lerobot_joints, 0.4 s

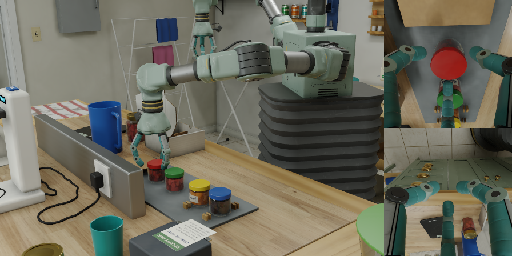R joints -13 137 16 109 -73 88 89, 391 -364 276, 0 0 -100, 0 100 0, 28, tips 0 -22 146, 19 11 146, -19 11 146. L joints 101 41 -113 69 -104 93 -121, 597 344 68, 0 0 -100, -47 -88 0, 68, tips 0 42 147, 36 -21 147, -36 -21 147. Torso joints 398. Base. Camera 555 1543 508, -5 -96 -28, -100 6 -3
{"right_j1.pos": -13.1, "right_j2.pos": 136.6, "right_j3.pos": 15.6, "right_j4.pos": 109.3, "right_j5.pos": -72.9, "right_j6.pos": 88.2, "right_j7.pos": 89.4, "right_grip.pos": 20, "right_thumb_x.pos": 0.0, "right_thumb_y.pos": -22.2, "right_thumb_z.pos": 146.3, "right_index_x.pos": 19.1, "right_index_y.pos": 11.1, "right_index_z.pos": 146.2, "right_middle_x.pos": -19.1, "right_middle_y.pos": 11.1, "right_middle_z.pos": 146.2, "left_j1.pos": 101.0, "left_j2.pos": 40.6, "left_j3.pos": -113.3, "left_j4.pos": 68.8, "left_j5.pos": -104.0, "left_j6.pos": 93.3, "left_j7.pos": -121.1, "left_grip.pos": 48, "left_thumb_x.pos": 0.0, "left_thumb_y.pos": 42.1, "left_thumb_z.pos": 146.6, "left_index_x.pos": 36.3, "left_index_y.pos": -21.2, "left_index_z.pos": 146.6, "left_middle_x.pos": -36.2, "left_middle_y.pos": -21.1, "left_middle_z.pos": 147.0, "t1.pos": 397.6, "forward.pos": 0.0, "left.pos": 0.0, "turn_left.pos": 0.0}

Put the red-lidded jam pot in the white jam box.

{"right_j1.pos": -13.1, "right_j2.pos": 136.6, "right_j3.pos": 15.6, "right_j4.pos": 109.3, "right_j5.pos": -72.9, "right_j6.pos": 88.2, "right_j7.pos": 89.4, "right_grip.pos": 20, "right_thumb_x.pos": 0.0, "right_thumb_y.pos": -22.0, "right_thumb_z.pos": 146.3, "right_index_x.pos": 18.8, "right_index_y.pos": 10.9, "right_index_z.pos": 146.2, "right_middle_x.pos": -18.8, "right_middle_y.pos": 10.9, "right_middle_z.pos": 146.2, "left_j1.pos": 100.7, "left_j2.pos": 40.7, "left_j3.pos": -113.3, "left_j4.pos": 68.9, "left_j5.pos": -104.1, "left_j6.pos": 93.0, "left_j7.pos": -120.8, "left_grip.pos": 40, "left_thumb_x.pos": 0.0, "left_thumb_y.pos": 34.1, "left_thumb_z.pos": 146.6, "left_index_x.pos": 29.3, "left_index_y.pos": -17.2, "left_index_z.pos": 146.6, "left_middle_x.pos": -29.2, "left_middle_y.pos": -16.6, "left_middle_z.pos": 147.0, "t1.pos": 397.6, "forward.pos": -0.1, "left.pos": 0.1, "turn_left.pos": 0.0}
